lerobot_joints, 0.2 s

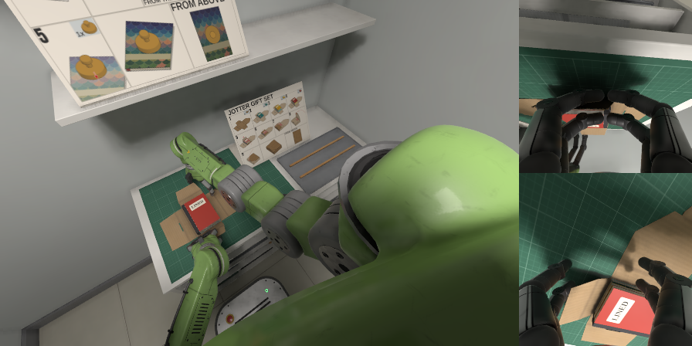R joints -12 35 24 25 146 107 -50, 610 -82 886, -7 -1 -100, -88 -47 7, 96, tips 18 -56 146, 18 56 147, -18 56 147, -18 -56 147. L joints -48 -26 19 105 126 90 117, 389 21 874, 57 3 -82, -6 100 0, 4, tips 18 10 131, 18 -10 130, -18 -10 131, -18 10 131. Torso joints 813. Base. Camera 93 -39 1649, 47 -31 -82, -55 -84 0
{"right_j1.pos": -12.3, "right_j2.pos": 34.5, "right_j3.pos": 24.5, "right_j4.pos": 25.0, "right_j5.pos": 146.2, "right_j6.pos": 106.5, "right_j7.pos": -49.8, "right_grip.pos": 76, "right_thumb_x.pos": 18.5, "right_thumb_y.pos": -55.9, "right_thumb_z.pos": 146.4, "right_index_x.pos": 18.4, "right_index_y.pos": 55.8, "right_index_z.pos": 146.8, "right_middle_x.pos": -18.4, "right_middle_y.pos": 55.5, "right_middle_z.pos": 146.7, "right_ring_x.pos": -18.4, "right_ring_y.pos": -56.2, "right_ring_z.pos": 146.5, "left_j1.pos": -48.4, "left_j2.pos": -26.0, "left_j3.pos": 18.7, "left_j4.pos": 104.8, "left_j5.pos": 125.7, "left_j6.pos": 90.4, "left_j7.pos": 116.8, "left_grip.pos": 3, "left_thumb_x.pos": 18.4, "left_thumb_y.pos": 9.8, "left_thumb_z.pos": 130.7, "left_index_x.pos": 18.4, "left_index_y.pos": -9.9, "left_index_z.pos": 130.4, "left_middle_x.pos": -18.4, "left_middle_y.pos": -9.6, "left_middle_z.pos": 130.8, "left_ring_x.pos": -18.4, "left_ring_y.pos": 9.8, "left_ring_z.pos": 130.8, "t1.pos": 813.4, "forward.pos": 0.0, "left.pos": 0.0, "turn_left.pos": 0.0}

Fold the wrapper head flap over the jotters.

{"right_j1.pos": -12.1, "right_j2.pos": 33.1, "right_j3.pos": 28.4, "right_j4.pos": 24.2, "right_j5.pos": 144.2, "right_j6.pos": 112.2, "right_j7.pos": -53.1, "right_grip.pos": 76, "right_thumb_x.pos": 18.4, "right_thumb_y.pos": -56.0, "right_thumb_z.pos": 146.3, "right_index_x.pos": 18.4, "right_index_y.pos": 55.6, "right_index_z.pos": 146.9, "right_middle_x.pos": -18.4, "right_middle_y.pos": 55.8, "right_middle_z.pos": 146.6, "right_ring_x.pos": -18.4, "right_ring_y.pos": -55.8, "right_ring_z.pos": 147.2, "left_j1.pos": -47.0, "left_j2.pos": -25.6, "left_j3.pos": 19.9, "left_j4.pos": 105.2, "left_j5.pos": 125.7, "left_j6.pos": 91.9, "left_j7.pos": 114.1, "left_grip.pos": 3, "left_thumb_x.pos": 18.4, "left_thumb_y.pos": 10.3, "left_thumb_z.pos": 131.1, "left_index_x.pos": 18.4, "left_index_y.pos": -9.3, "left_index_z.pos": 130.8, "left_middle_x.pos": -18.4, "left_middle_y.pos": -9.3, "left_middle_z.pos": 130.8, "left_ring_x.pos": -18.4, "left_ring_y.pos": 10.5, "left_ring_z.pos": 130.3, "t1.pos": 813.4, "forward.pos": 0.0, "left.pos": 0.0, "turn_left.pos": 0.0}
